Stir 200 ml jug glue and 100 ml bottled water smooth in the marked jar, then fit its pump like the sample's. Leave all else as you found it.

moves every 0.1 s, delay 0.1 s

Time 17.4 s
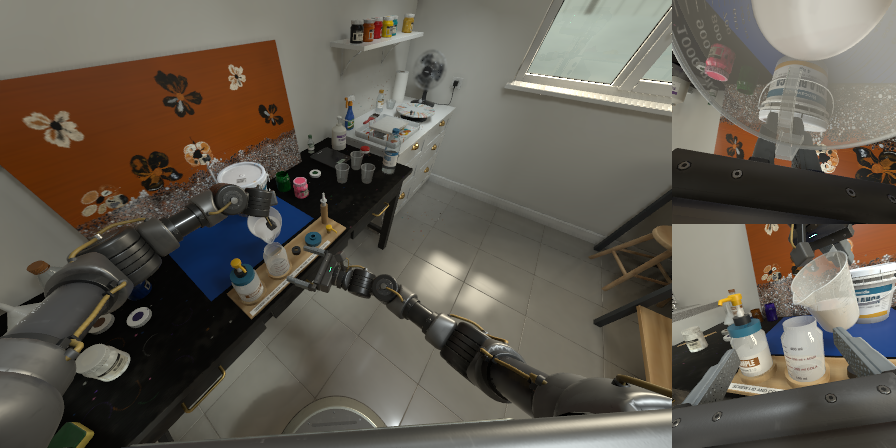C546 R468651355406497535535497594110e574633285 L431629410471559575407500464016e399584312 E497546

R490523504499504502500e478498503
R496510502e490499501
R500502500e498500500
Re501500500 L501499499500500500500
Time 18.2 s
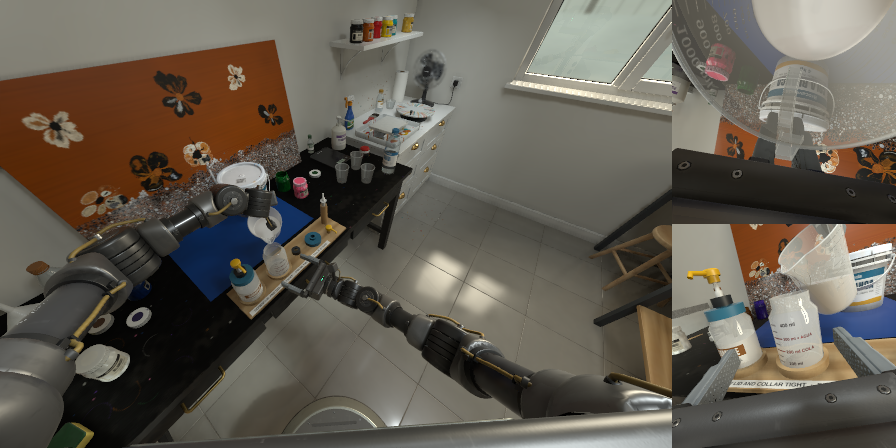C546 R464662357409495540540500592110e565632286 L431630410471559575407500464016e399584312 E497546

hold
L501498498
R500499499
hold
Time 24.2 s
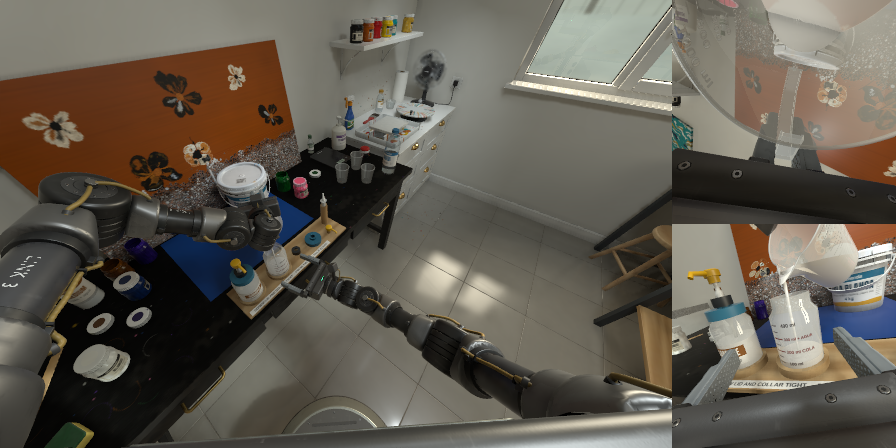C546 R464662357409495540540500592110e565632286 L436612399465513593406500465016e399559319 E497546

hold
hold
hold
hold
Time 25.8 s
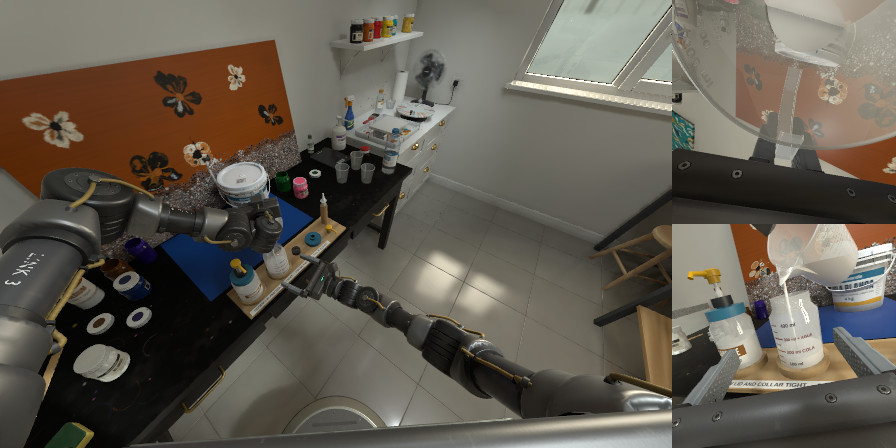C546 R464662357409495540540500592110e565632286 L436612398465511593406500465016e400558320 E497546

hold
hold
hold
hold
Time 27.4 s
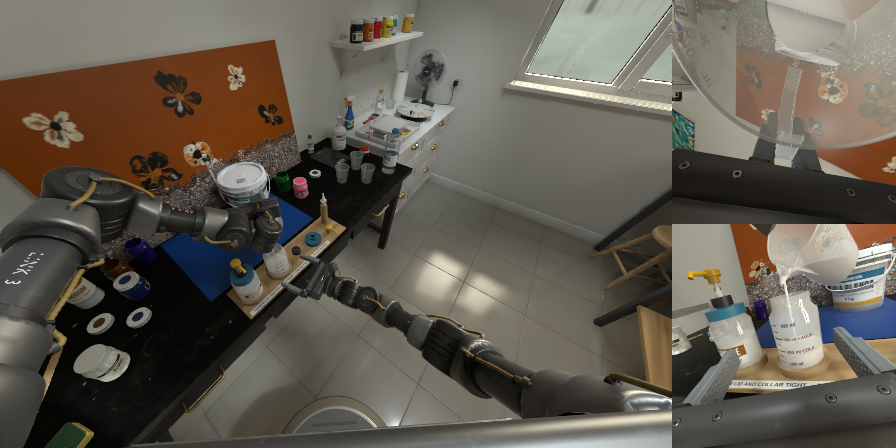C546 R464662357409495540540500592110e565632286 L436611398465510593406500465016e401558320 E497546

hold
hold
L501499499
hold
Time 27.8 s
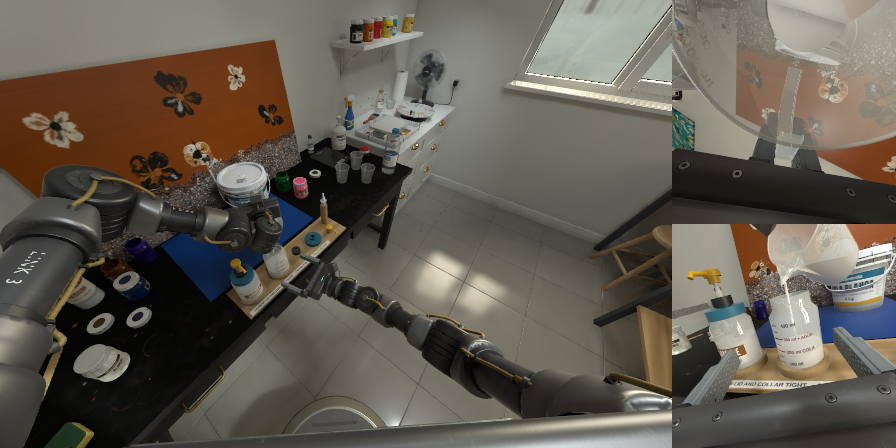C546 R464662357409495540540500592110e565632286 L436611398465510593406500465016e401557320 E497546

hold
hold
hold
L500498499501500501500
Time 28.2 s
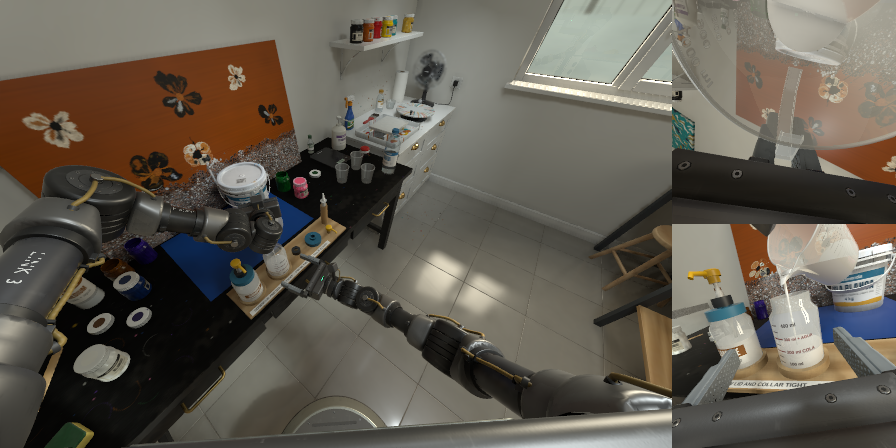C546 R464662357409495540540500592110e565632286 L436611398465510593406500465016e401557320 E497546

hold
L501498499
hold
L500499499501500500500
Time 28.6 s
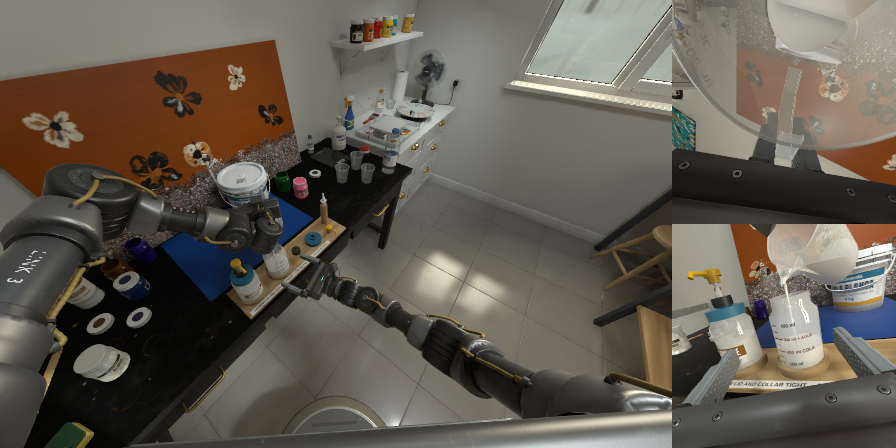C546 R464662357409495540540500592110e565632286 L437611398465509593406500465016e402557320 E497546

L500498499
hold
L501498499
hold
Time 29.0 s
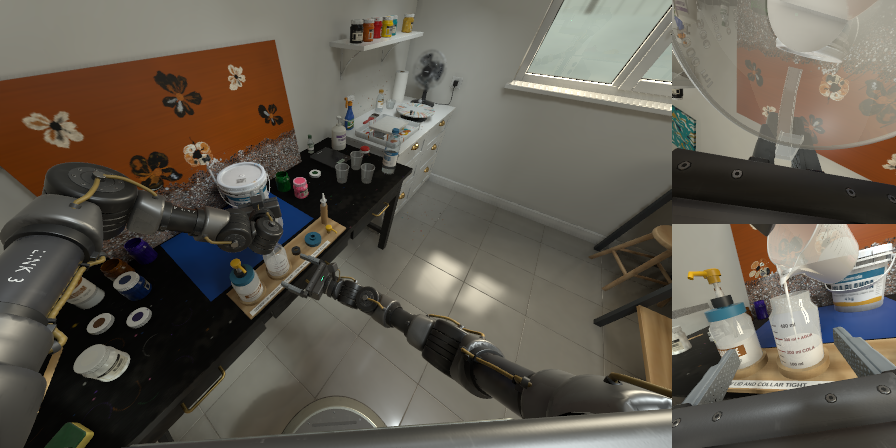C546 R464662357409495540540500592110e565632286 L437611397465508593406500465016e402556321 E497546

L500499499
L500499499501500500500
hold
L501500500499500500500
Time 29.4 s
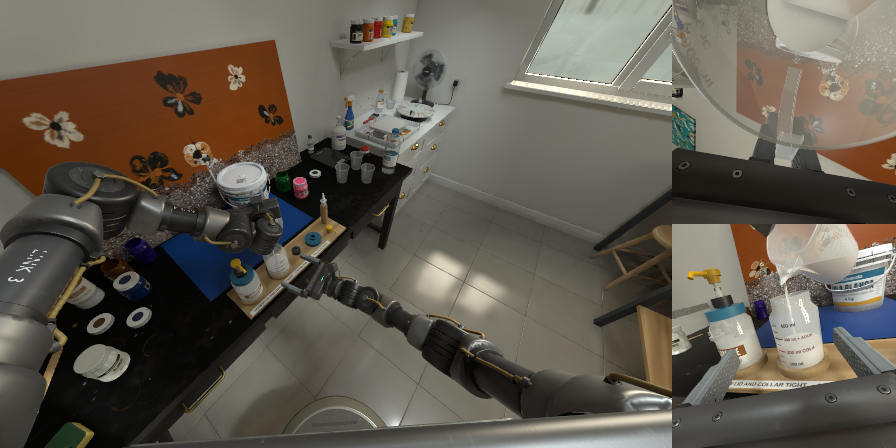C546 R464662357409495540540500592110e565632286 L437611397465507593406500465016e402556321 E497546

L499508507493500498500
L495517515486500495500
L492522518483500493500
L491523518482500493500
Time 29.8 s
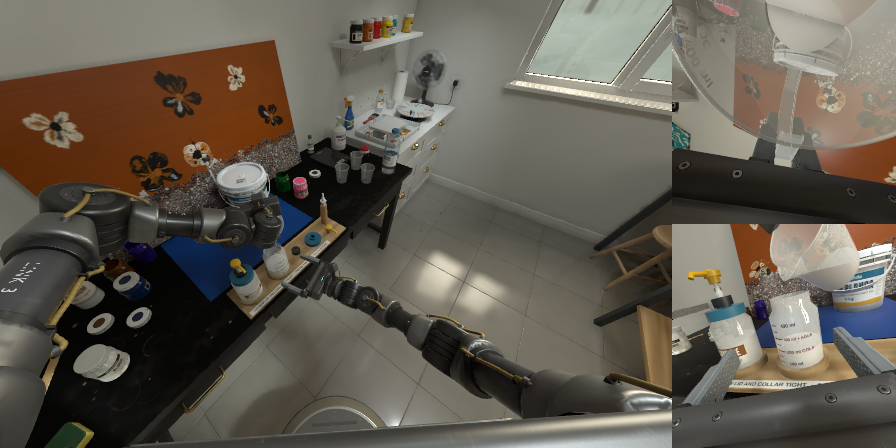C546 R463662357409495540540500592110e565632286 L435615401465521591407500464016e397563318 E497546

L493523516482500493500e495545484
L494522515482500493500e505538489
L496521512482500493500e514530495
L496520509483500493500
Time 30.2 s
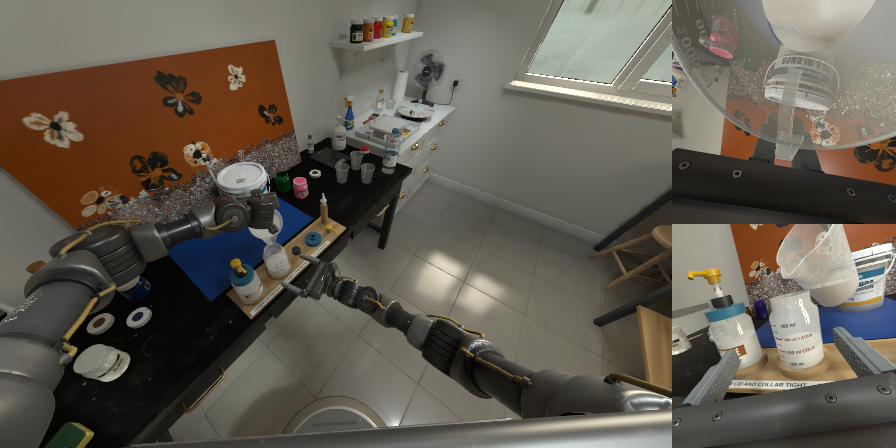C546 R464662357409495540540500592110e565632286 L433625408468547583407500464016e394582311 E497546

L497512505489500495500
hold
hold
L501498499
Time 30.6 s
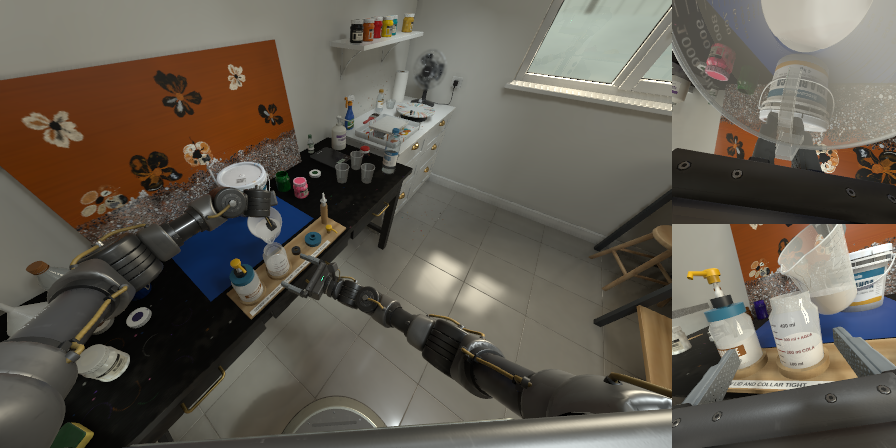C546 R464662357409495540540500592110e565632286 L432629409471559576407500464016e399588311 E497546

hold
hold
hold
L501499500
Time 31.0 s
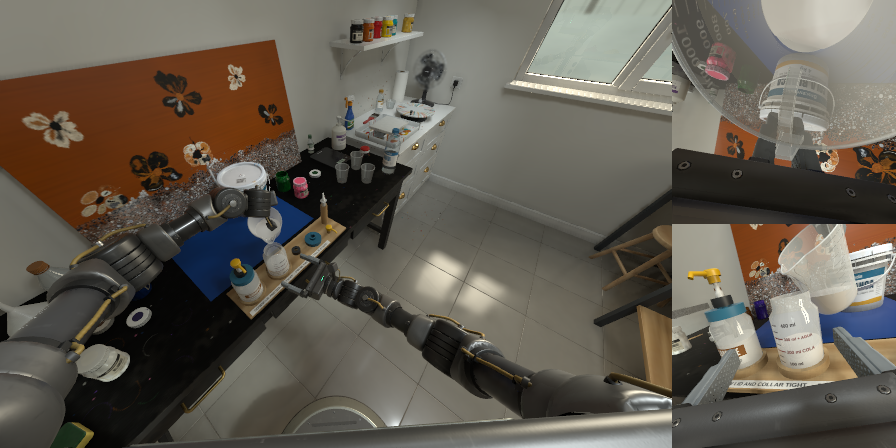C546 R464662357409495540540500592110e565632286 L432629409471558576407500464016e399587311 E497546

hold
hold
hold
R501489497 L498502504496500498500
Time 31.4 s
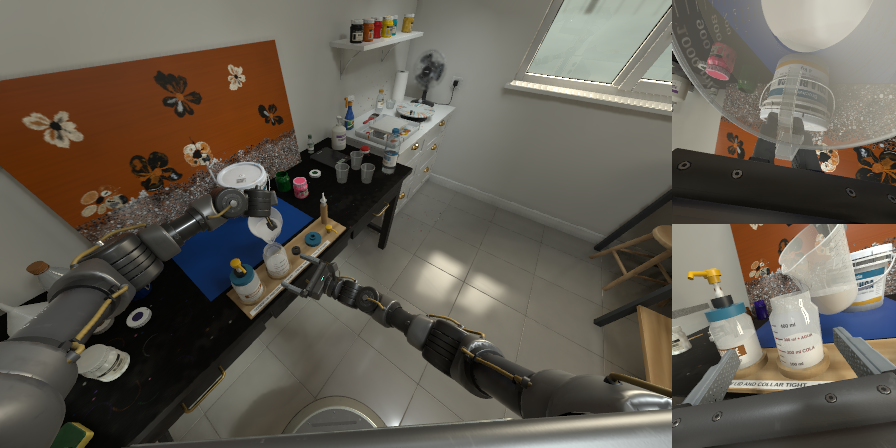C546 R464662357409495540540500592110e565632286 L432629410471558576407500464016e399587311 E497546

R501477493e519501498 L496506510491500497500
R501464488e526501497 L494510516487500495500
R501455486 L492513517484501494500
R501451485 L484516511483502494500
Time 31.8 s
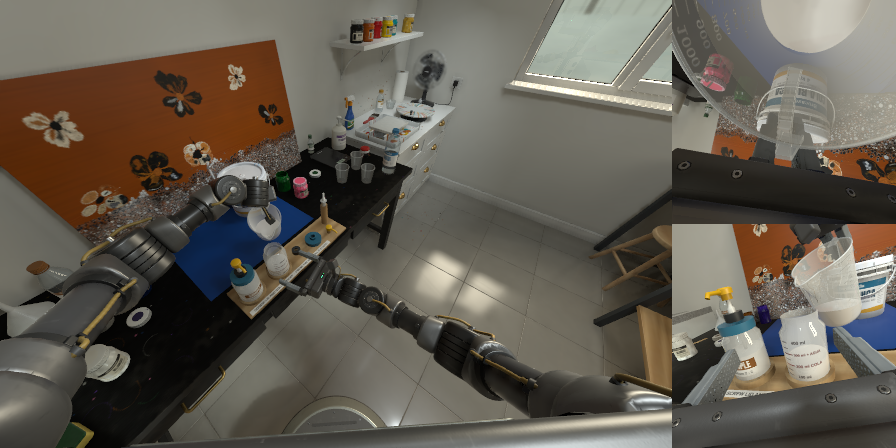C546 R464652354409495540540500592110e571632285 L430632414474569568407500464016e404587314 E497546

R501450484 L475516503483504494500
R500452484 L466515489486506495500
R500452484 L458512478490508496500
R500460487 L454511471493508498500
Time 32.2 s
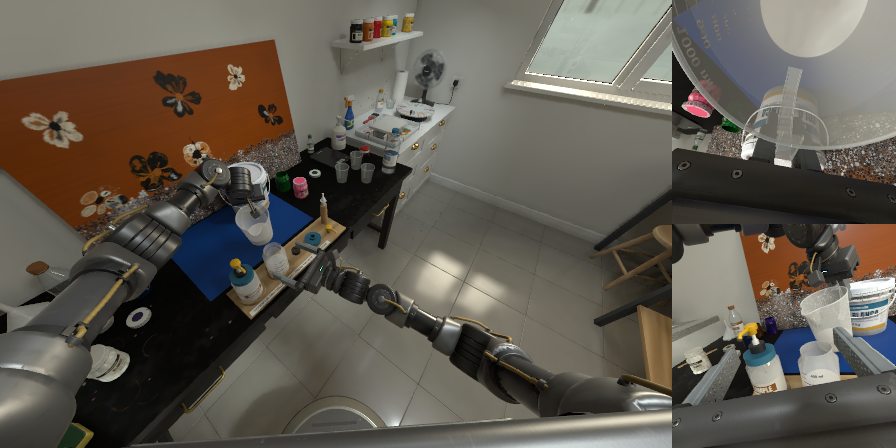C546 R464632348409495540540500591110e579632284 L419639414484584552405500470016e409581317 E497546

R500470490 L453511470493509498500
R500483495500500501500 L454511470493509499500e463498482
L455511470493509499500
L456510471493509499500
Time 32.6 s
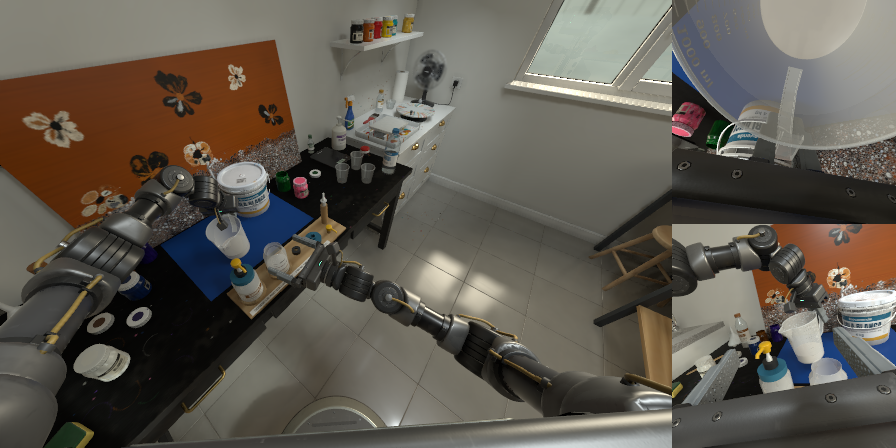C546 R464622345409495540540500591110e582631285 L401644402492588547402500482016e393582310 E497546

L455511470492509499500
L455512470492508499500
L457514471493508500500
L467521478495506500500
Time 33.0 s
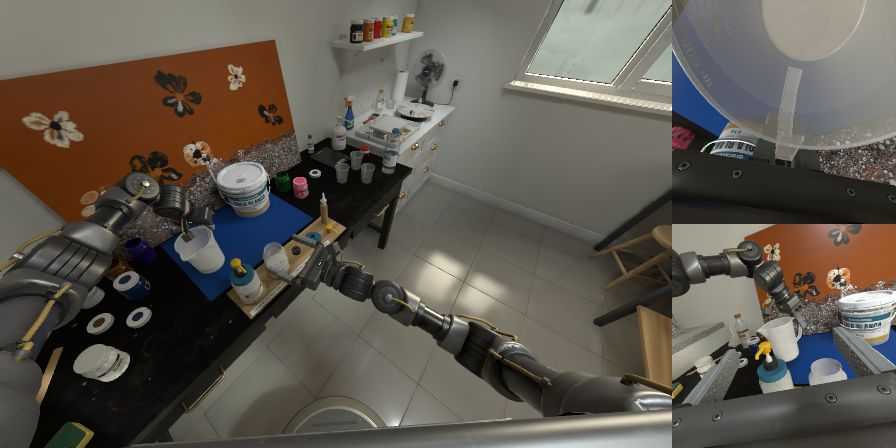C546 R464622345409495540540500591110e582631285 L383649390498592538400501494016e382581304 E497546

L479527486496504500500
L491527494
L498522498
L501516499
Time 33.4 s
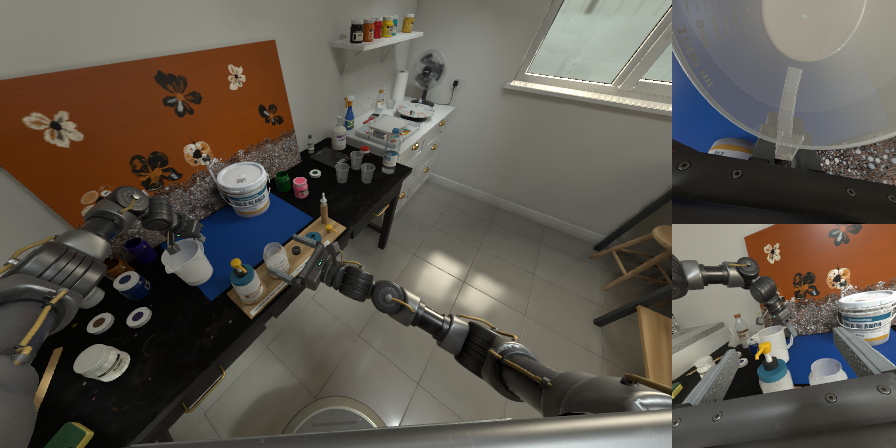C546 R464622345409495540540500591110e582631285 L375659386501594535400501500016e380583301 E497546

L501509499500500500539
L500503499
hold
hold
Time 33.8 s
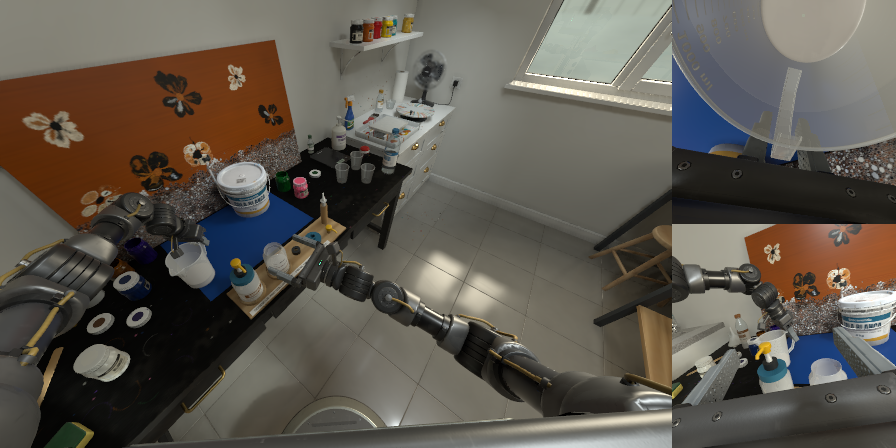C546 R464622345409495540540500591110e582631285 L375663386500594535400501500036e382585302 E497546

R500500500
hold
hold
hold
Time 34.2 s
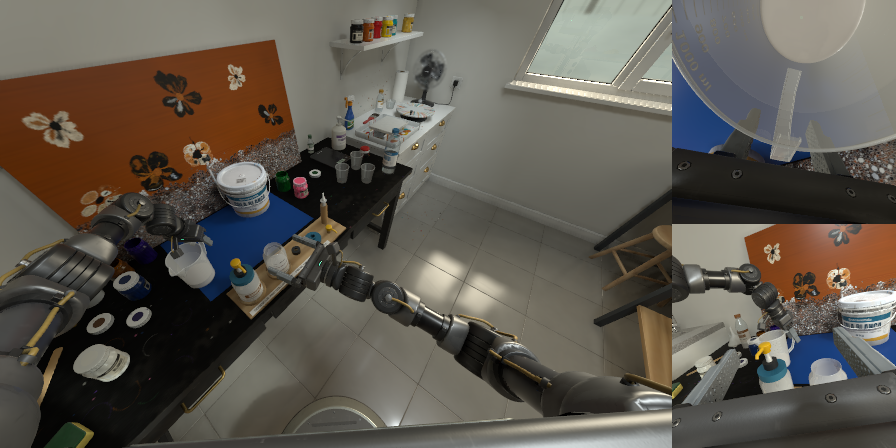C546 R464622345409495540540500591110e582631285 L375663385500594535400501500055e382585302 E497546

L500489496
L500478492
L499464487
L499458482
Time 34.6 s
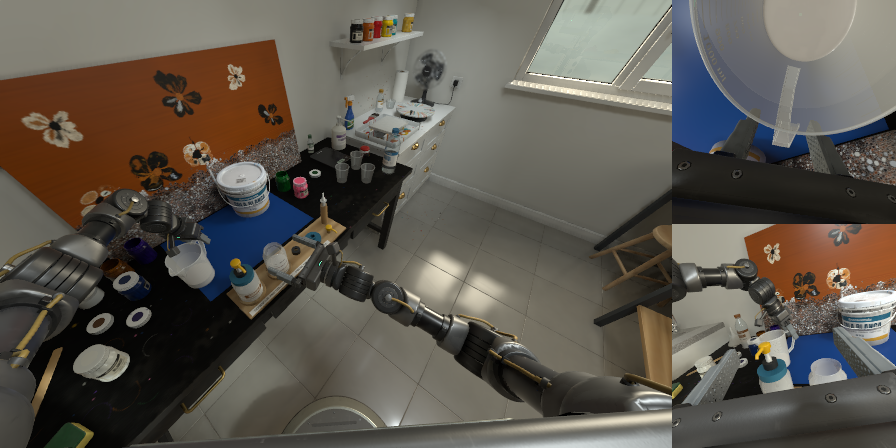C546 R464622345409495540540500591110e582631285 L375657383500594535400500500055e379584299 E497546

L496457475
L493462468e469484474
L487473461499500500500e465479467
L484481456e464475463
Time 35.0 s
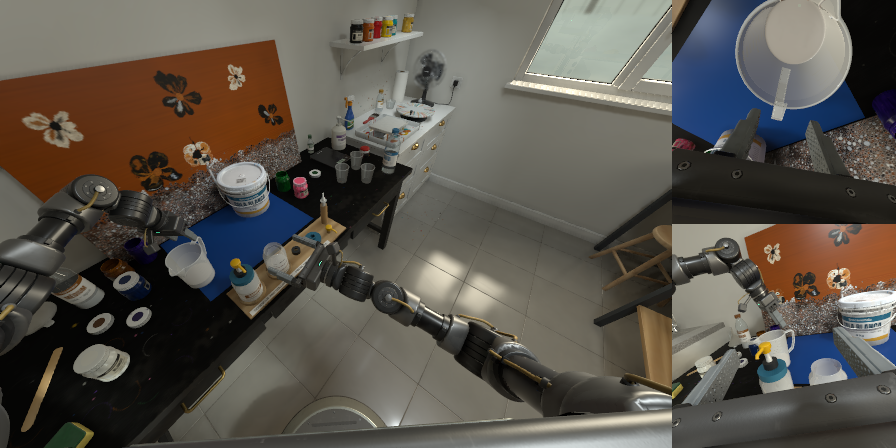C546 R464622345409494540540500591110e582631285 L373641373500594535400500499055e368579290 E497546

L482487453e465474458
L482488452e469476457
L482488453e473479455
L482488452
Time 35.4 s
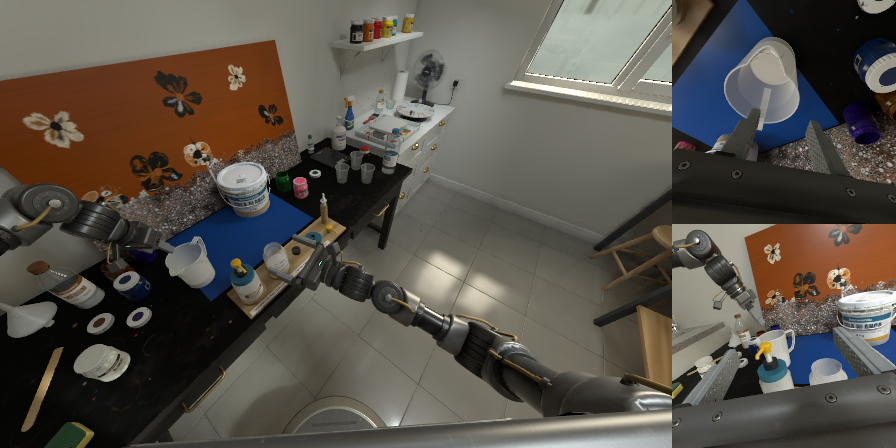C546 R464622345409495540540500591110e582631285 L366635355500594535400500499055e354570274 E497546

L482488453
L482488453
L482488453
L483488455
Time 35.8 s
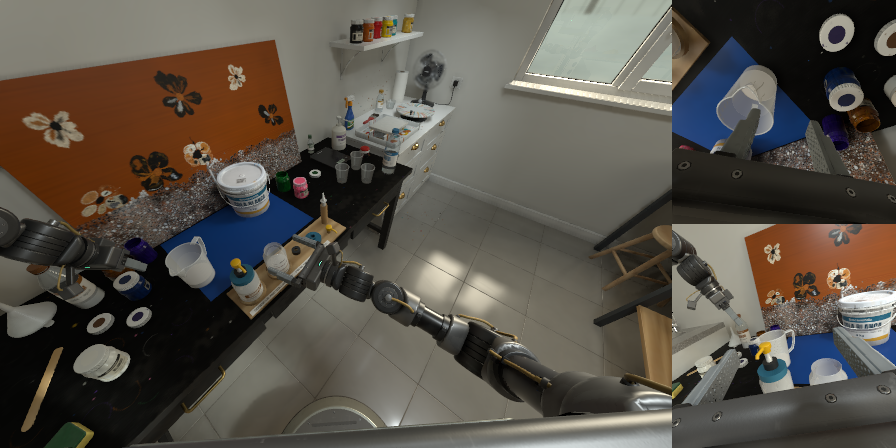C546 R464622345409495540540500592110e582631285 L358631336500594535400500499055e345562256 E497546

L486490463
L490492473
L494496486
L498499495
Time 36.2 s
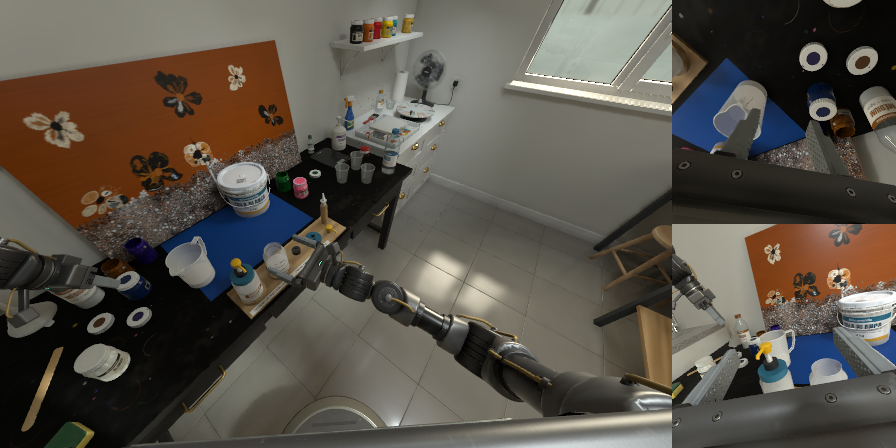C546 R464622345409494540540500591110e582631285 L353627322500594535400500499055e342554240 E497546

hold
hold
hold
B501500498
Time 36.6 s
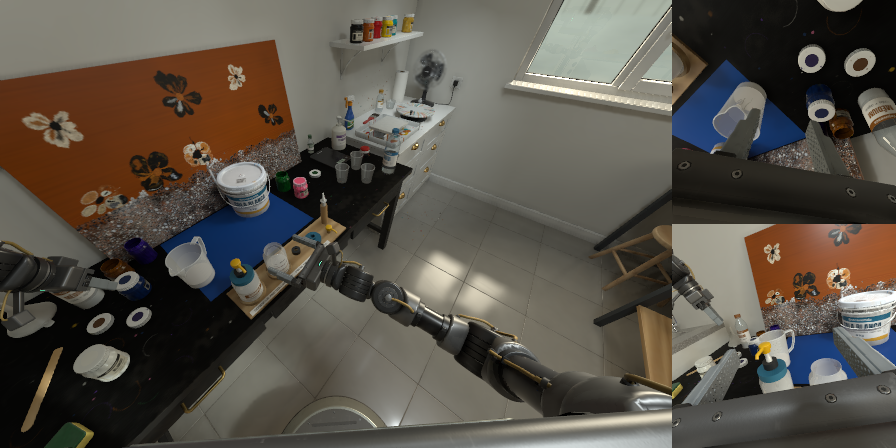C546 R464622345409495540540500591110e582631285 L353627321500594535400500499055e342553239 E497546

B505500491
B510500481
R501501502 B516500470
B522499460
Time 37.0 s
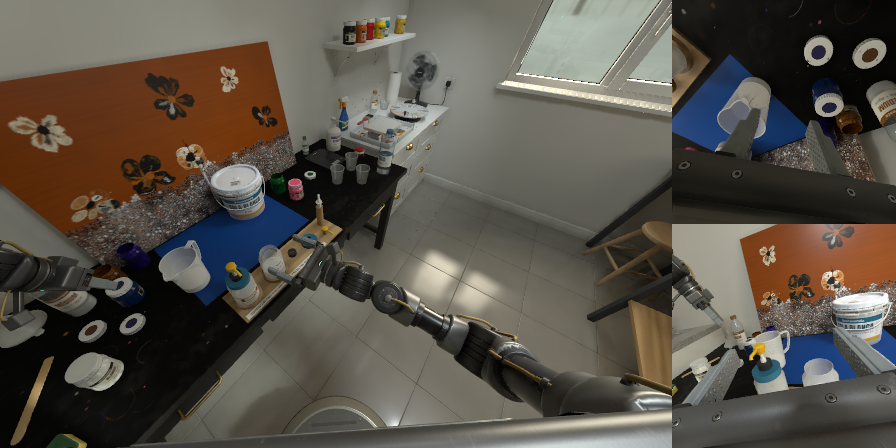C546 R464621345409495540540500591110e582632286 L353627322500594535400501499055e342553237 E497546

R502501502 L501500503 B527499450
L502500503 B531498442
B535498435
R502500501 B538497430
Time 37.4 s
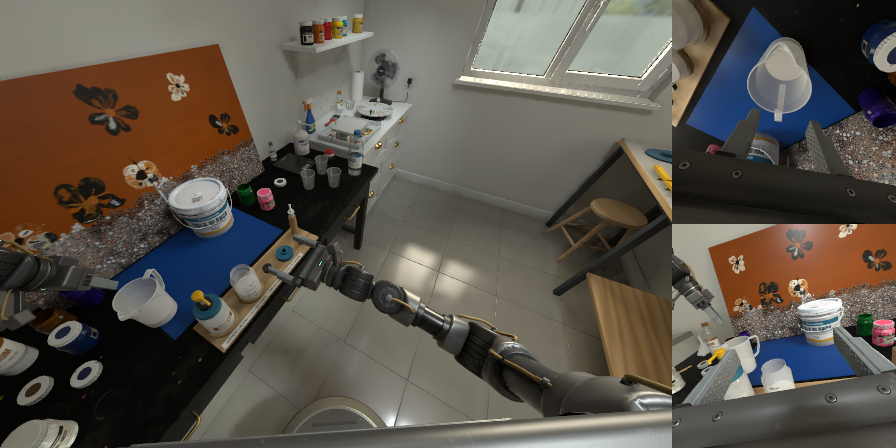C546 R465622345409495540540500591110e581631285 L353627322500594535400501499055e342553234 E497546

B541497425
B543497421
R501500501500501500500 L501499501 B545496418
B546496415
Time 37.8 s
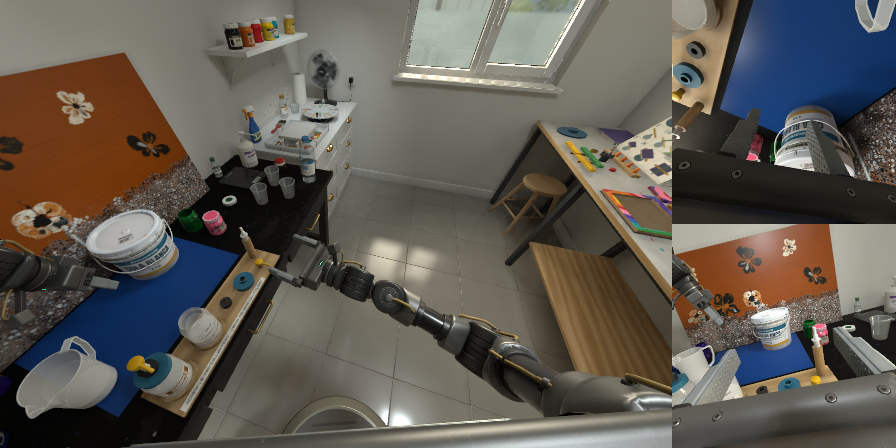C546 R465622345409495540540500591110e581631285 L353627322500594535400501499055e342553232 E497546

B546496417
B545496421
R501499498 B544496420
B542497424
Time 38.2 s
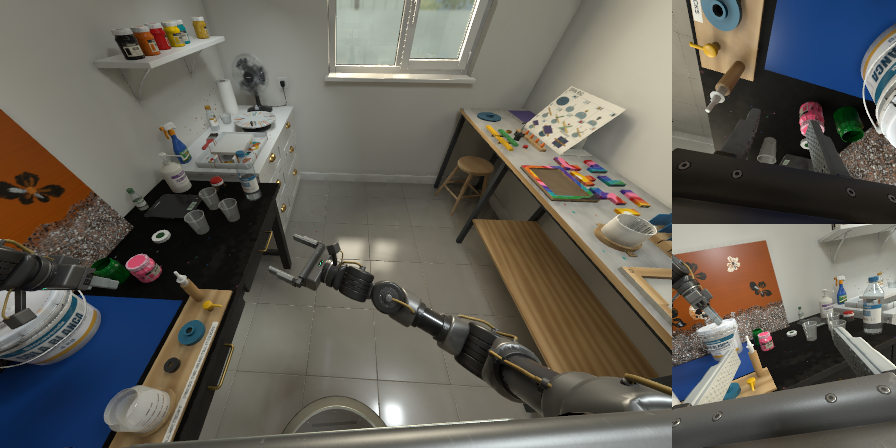C546 R465622345409495541541500591110e581632284 L353627322500594534400501499055e342553232 E497546

B539497429
B536497435
B531498443
L500499497 B528498451
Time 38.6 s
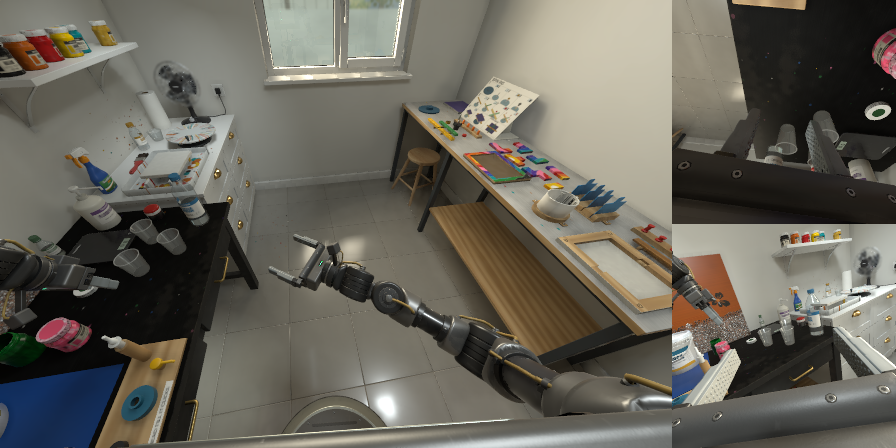C546 R465622345409495541541500591110e581632284 L353627322500594534400500499055e342553233 E497546

R499499498 L500499497 B523498460
B518499468
L499499498 B512499478
R500499498500499500500 B506499488
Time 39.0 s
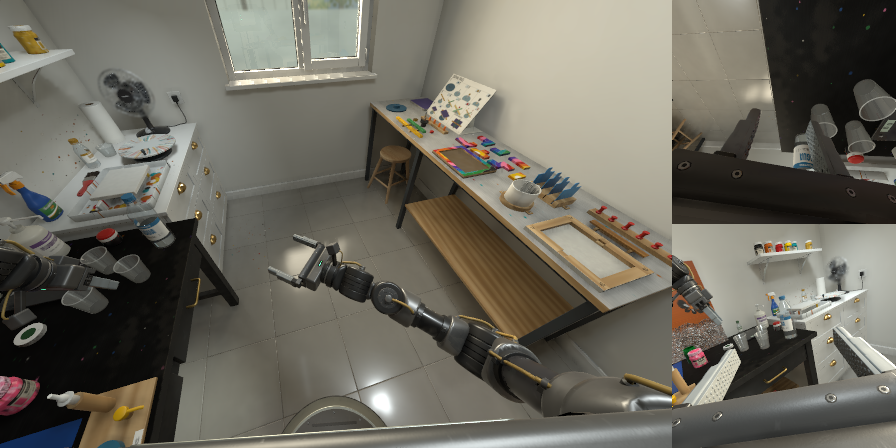C546 R464622345409495541541500591110e582632284 L353627322500594534400500499055e342553237 E497546

R499499497 L499499496 B502499496
B500499503
R499499499 B500499510
B501499517
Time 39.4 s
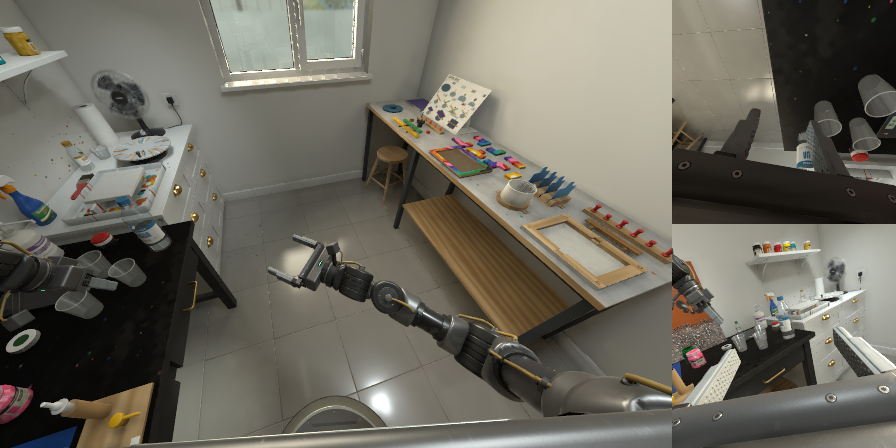C546 R464622345409495540540500592110e582631285 L353627321500594535400500499055e342553239 E497546

B502499524
L499500500 B502499531
L499500499 B502499537
R499499498 B503499542
